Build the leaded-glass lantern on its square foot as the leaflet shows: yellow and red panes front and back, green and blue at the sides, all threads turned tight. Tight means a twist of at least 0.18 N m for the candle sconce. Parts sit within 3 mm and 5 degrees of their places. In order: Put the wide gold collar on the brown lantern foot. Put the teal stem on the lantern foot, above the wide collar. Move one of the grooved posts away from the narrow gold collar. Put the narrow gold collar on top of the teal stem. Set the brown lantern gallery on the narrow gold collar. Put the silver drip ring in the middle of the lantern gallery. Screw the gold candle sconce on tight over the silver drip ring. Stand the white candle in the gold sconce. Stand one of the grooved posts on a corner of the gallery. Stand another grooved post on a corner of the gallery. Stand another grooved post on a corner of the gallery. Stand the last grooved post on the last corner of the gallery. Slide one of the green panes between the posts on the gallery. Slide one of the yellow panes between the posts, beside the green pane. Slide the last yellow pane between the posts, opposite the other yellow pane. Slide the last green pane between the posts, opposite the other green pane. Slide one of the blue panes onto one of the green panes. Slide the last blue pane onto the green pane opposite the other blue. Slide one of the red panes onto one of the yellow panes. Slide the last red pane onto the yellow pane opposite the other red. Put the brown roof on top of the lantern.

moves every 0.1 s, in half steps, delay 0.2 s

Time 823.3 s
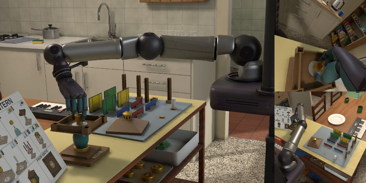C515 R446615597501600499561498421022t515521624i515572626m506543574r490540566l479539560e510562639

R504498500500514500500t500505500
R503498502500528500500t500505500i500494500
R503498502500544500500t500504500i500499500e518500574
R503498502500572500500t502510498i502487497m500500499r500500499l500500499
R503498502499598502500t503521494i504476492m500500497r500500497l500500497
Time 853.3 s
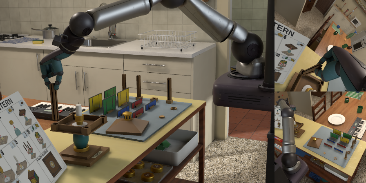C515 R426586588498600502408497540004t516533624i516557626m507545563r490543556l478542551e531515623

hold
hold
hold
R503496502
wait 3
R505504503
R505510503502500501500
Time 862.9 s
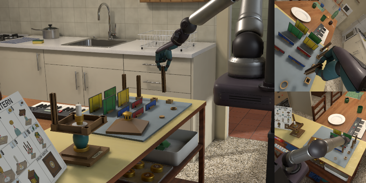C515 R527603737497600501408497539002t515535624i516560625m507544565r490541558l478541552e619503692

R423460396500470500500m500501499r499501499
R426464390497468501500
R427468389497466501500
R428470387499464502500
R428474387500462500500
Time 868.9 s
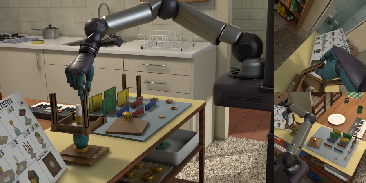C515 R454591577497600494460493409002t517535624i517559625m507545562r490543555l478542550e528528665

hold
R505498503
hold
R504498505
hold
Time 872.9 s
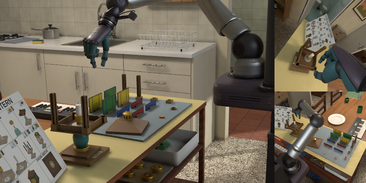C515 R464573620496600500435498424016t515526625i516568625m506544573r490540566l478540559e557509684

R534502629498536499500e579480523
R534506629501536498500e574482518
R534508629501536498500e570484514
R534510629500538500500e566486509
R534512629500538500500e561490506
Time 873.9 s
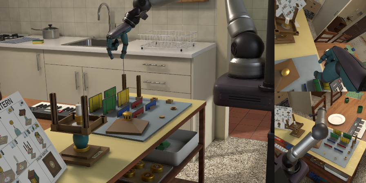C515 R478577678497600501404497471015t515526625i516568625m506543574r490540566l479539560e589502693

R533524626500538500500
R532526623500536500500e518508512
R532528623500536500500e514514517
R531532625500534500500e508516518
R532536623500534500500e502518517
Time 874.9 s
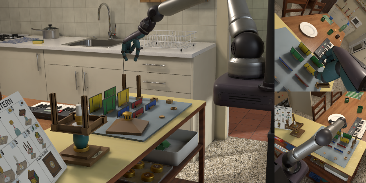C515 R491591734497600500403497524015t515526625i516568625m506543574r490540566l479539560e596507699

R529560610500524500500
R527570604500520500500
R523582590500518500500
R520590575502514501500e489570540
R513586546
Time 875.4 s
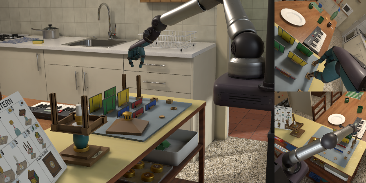C515 R497605760497600500409497542015t515526625i516568625m506543574r490540566l479539560e594517707

R509570521
R504542505
R501518498
hold
hold
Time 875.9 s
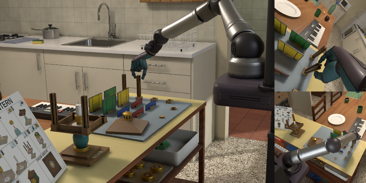C515 R499621768497600501411497546015t515526625i516568625m506543574r490540566l479539560e592529713

hold
hold
hold
R500498496
R498498495
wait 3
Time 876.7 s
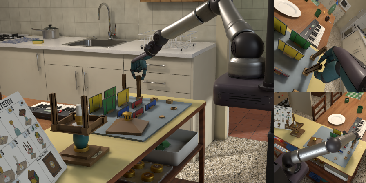C515 R499621768497600501411497546015t515526625i516568625m506543574r490540566l479539560e591529713

Rt500506500i500497500
hold
Rt500506500i500496500
Rt500505500i500496500
Rt500505500i500496500
Rt500505500i500496500
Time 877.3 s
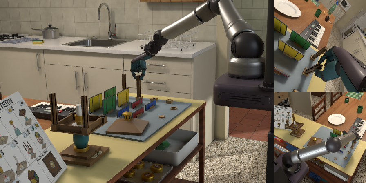C515 R498621768497600501411497546008t515532625i516565625m506543574r490540566l479539560e591529713

Rt500505500i500496500
Rt500504499i500497499
Rt500509496i501491497m500500498r500500498l500501498
Rt501514494i502486495m500500497r500500497l501500497
Rm500500497l501500497
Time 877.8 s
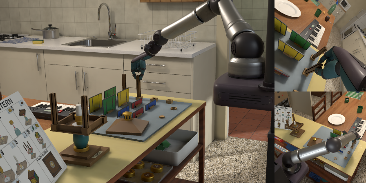C515 R499621768497600501411497546003t515535625i515563626m506543574r490540566l479539560e591529713

Rm500500497r500500497l501500497
R502492497m500500497r500500497
R500474496m500500497l500500498
R499450490i502486496m500500497r500500497l500500498
R490426469500496500500
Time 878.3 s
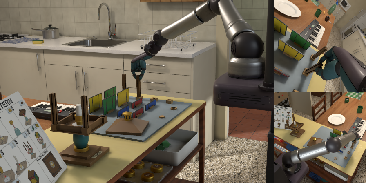C515 R499621768497600501411497546001t515536624i515562625m506544570r490540561l479539555e591529713

R480410445500490500500m500500497r500501497l500501498
R469410419500482500500
R463420402500476500500m500500497l500501498
R458434390500472500500m500500497r499501498e503462474
R454444385500470500500e500472479
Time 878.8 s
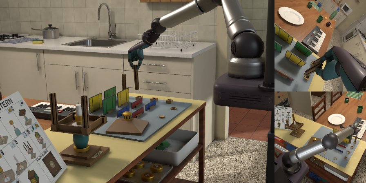C515 R495604758497600501408496540002t515536624i515561625m506544566r490541558l479540553e593519708

R453452383498466499500
R454456381498464499500m500501499r500502499l500501499
R453462378498462499500
R454466376500460500500
R451470377500458500500
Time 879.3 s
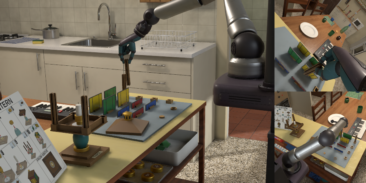C515 R484593732497600500401497516002t515536624i515561625m506544563r490542556l478541551e592513703

R453472378500456500500
R451476377499454502500e467518509
R453478378499454502500e462522511
R453480378497456501500e452526508
R453482378498456499500e443524503
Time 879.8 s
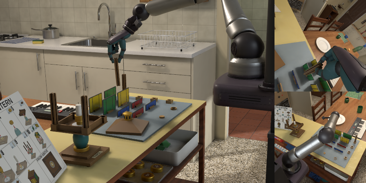C515 R473587705497600500402497482002t515536624i515561625m506545562r490543556l478541551e587512702

R453484378500454500500e436526499
R453486378500454500500e429528495
R453488378500454500500e423530490
R451488377499456502500e417532484
R452490375499456502500e412532477
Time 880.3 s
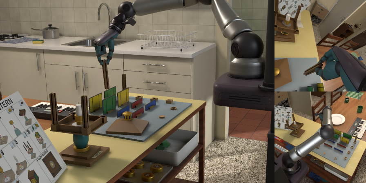C515 R463583678498600499414497449002t515536624i515561625m506545562r490543556l478541551e575517702

R452492375499458502500e409534470
R452494375500458500500
R452496375500460500500
R452498375500462500500
R452500375499466502500
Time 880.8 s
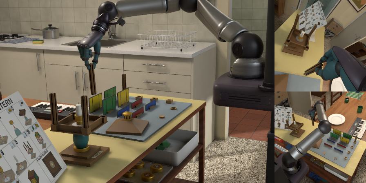C515 R452582650498600498435497424002t515536624i515561625m506545562r490543556l478541551e556524697

R451504377499468502500
R456510382499472502500
R464518400500476500500e428542428
R473522425500484500500e446540445
R486516460
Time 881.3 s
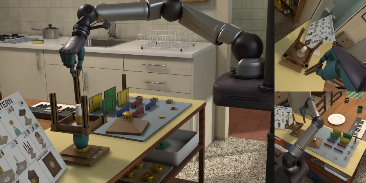C515 R441583623499600497457497410002t515536624i515561625m506545562r490543556l478541551e535531681

R495506484499496502500
hold
R504498500
hold
hold
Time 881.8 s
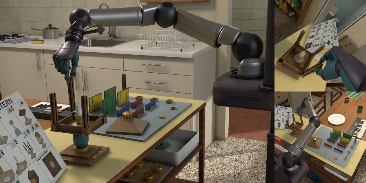C515 R438586615499600497462496407002t515536624i515561625m506545562r490543556l478541551e529536674

R504504505495502502500
R507510508489504503500
R506510510
R505506507
R503508502
R503512499
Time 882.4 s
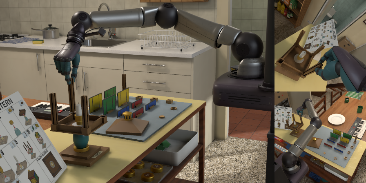C515 R438588616498600492461492408002t515536624i515561625m506545562r490543556l478541551e530538677

R504518500
R503522502
R503524502
R503522502499500502500
R504514500t501512497i502486495
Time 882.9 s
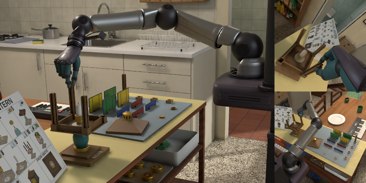C515 R438591616498600492461492408002t515536624i515561625m506545562r490543556l478541551e530539678

hold
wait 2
R502500501t501510497i502490497
Rt500503499i500496499
Rt500499500i500501500
R503494502t500497500i500503500
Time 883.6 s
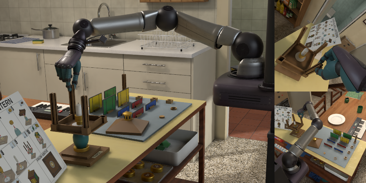C515 R438594616497600492461491408002t515536624i516561625m506545562r490543556l478541551e530541679

R504472505t500495500i500505500
R506448515500502500500t500490500i500508500m500499505r500498504l500499503
R516436545500508500500t500492500i499504500m500499504
R525440583500516500500t500496500m500498508r500498507l501498506
R533452610500524500500i500499500m500499507r500500504l501499503
R535466622500528500500m500500503r500500502l500500502e570470564
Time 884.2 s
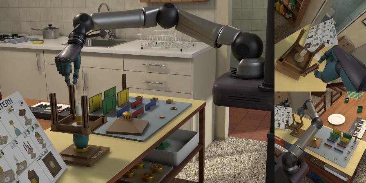C515 R439587619497600492460491409015t515526625i515569625m506544566r490542559l478541553e532537680

R536478625501532498500m500500502r500500502l500500502e574476561
R538486626501534498500m500500502
R538490626501536498500m500500502r500500502
R538496626501538498500m500501502r500500502l500500502
R537500628501540498500
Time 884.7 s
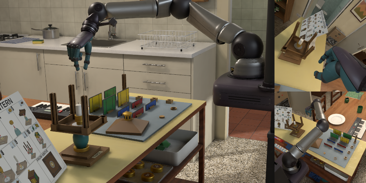C515 R445580645495600493441492420015t515526625i515568625m507542572r490541564l478539557e547529693

R537502628501542498500
R537504628503542499500r500499501l501500501e567482528
R538506626503542499500
R536508625503544499500
R536510625501544498500
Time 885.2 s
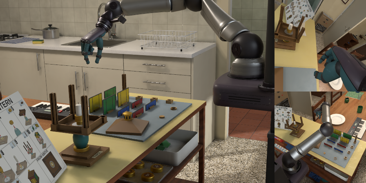C515 R453580674495600495419493442015t515526625i515568625m507543574r490541566l478539559e564523701

R536512625501544498500
R536514625501544498500
R536516625501544498500
R534520624501544498500e527498508
R535522622503544499500
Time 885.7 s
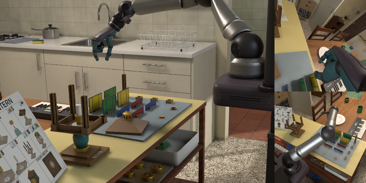C515 R460583702495600498404494472015t515526625i515568625m507543574r490540566l479539560e575520704

R534524624503542499500
R535526622501540498500
R535530622501540498500
R533534621500538500500
R533536619502536501500
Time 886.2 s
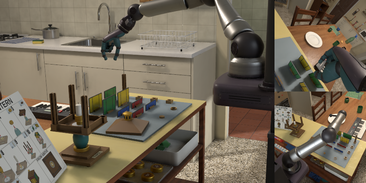C515 R467588730496600500400496505015t515526625i515568625m507543574r490540566l479539560e580519706

R534542617501534498500e490538517
R533548614501532498500
R532558611501528498500
R529566605503524499500
R526580590503520499500
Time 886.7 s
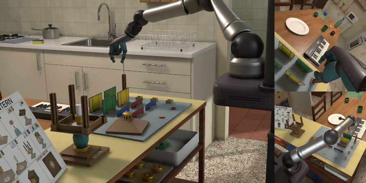C515 R474597757496600500405497532015t515526625i515568625m507543574r490540566l479539560e579526709

R522590572503516499500
R514586544500510500500
R507572520
R503542504
hold
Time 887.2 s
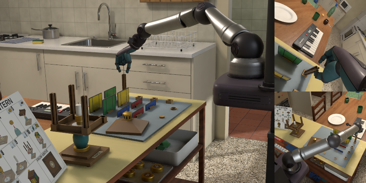C515 R480615777497600501411497546015t515526625i515568625m507543574r490540566l479539560e574541714

hold
hold
R501498498
Rt500506500i500495500
hold
Rt500506500i500495500
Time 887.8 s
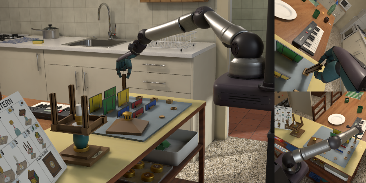C515 R480621778497600501411497546015t515526625i515568625m507543574r490540566l479539560e574544714

Rt500505500i500495500
Rt500505500i500495500
Rt500505500i500495500
Rt500503499i500496499
Rt501508497i502491497m500500498r500500498l500500498
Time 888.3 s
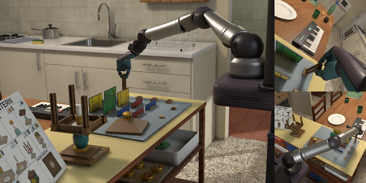C515 R480621778497600501411497546004t515533625i515561626m507543574r490540566l479539560e574544714

Rt501514495i502486495m500500497r500500497
Rt501515495i502486495m500500497l501500497
Rt501516495i502486495m500500497r500500497
Rt502515495m500500497r500500497l501500497
R502494497m500500497r500500497
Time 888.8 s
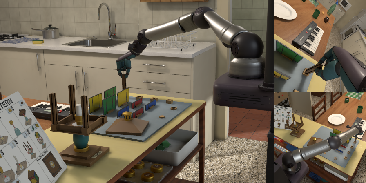C515 R480621778497600501411497546002t515534624i516560625m507544571r490540564l479539557e574544714

R500476496m500500497r500500497l500500498
R501452489m500500497r500500497l500500498
R500426468502494501500
R498412442500490500500m500500497r500501498l500501498e527434485
R495412415500484500500e531428481
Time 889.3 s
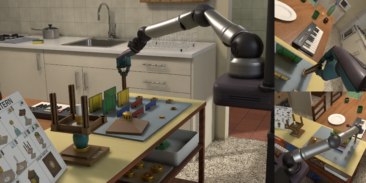C515 R480616777497600501411497546002t515535624i516560625m507544566r491540559l479539554e574542714

R492422395500480500500
R491436383500474500500m500501498r499501499l500501499
R490444378500472500500
R489452375498468499500
R490458373498466499500r500501499l500501499
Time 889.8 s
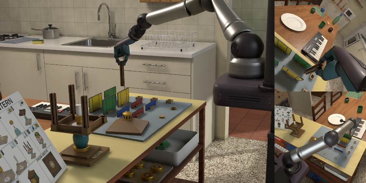C515 R478599757497600502406496533003t515535624i516560625m507544563r490541557l479541552e581525709

R489464371498464499500
R492468370498464499500e517478489
R490470369498462499500r500502499
R490472369500460500500
R489474371500460500500
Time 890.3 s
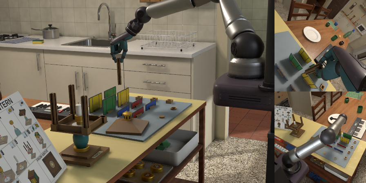C515 R476591728497600500400497507003t515535624i516560625m507545563r490542556l478542551e586516704

R490478369498458499500
R490480369497458501500
R490482369497456501500e486508504
R490482369500456500500e480510503
R490484369500456500500
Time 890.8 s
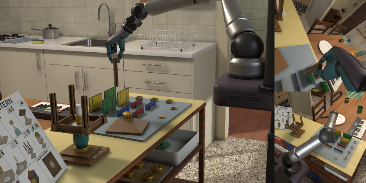C515 R473586699497600499403497476003t515535624i516560625m507545563r490543556l478542551e586513703

R491486367500458500500
R490488366498458499500
R491490367498458499500
R490490369498458499500
R490492369500460500500
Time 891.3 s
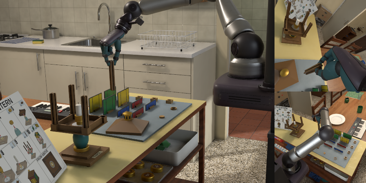C515 R471583670498600499416497445003t515535624i516560625m507545563r490543556l478542551e580514702

R491492367499462502500e435516485
R491494367499462502500
R490496369498464499500
R490500369500466500500
R490504369500468500500
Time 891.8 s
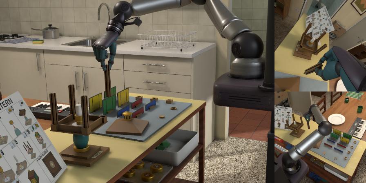C515 R468582640498600498437497422003t515535624i516560625m507545563r490543556l478542551e567517698

R492506370500470500500
R494510375500472500500e425522454
R495516394499478502500
R496520420499486502500
R499514456
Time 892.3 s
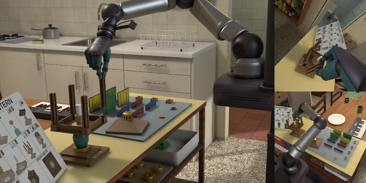C515 R466583612500600498457498410003t515535624i516560625m507545563r490543556l478542551e550520689

hold
R504500497498498499500
hold
hold
hold
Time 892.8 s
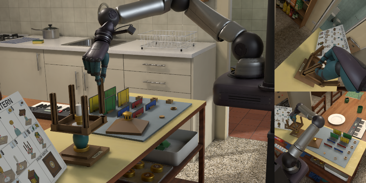C515 R465586604500600497462497408003t515535624i516560625m507545563r490543556l478542551e543522684

hold
hold
R504498505
hold
R504498505
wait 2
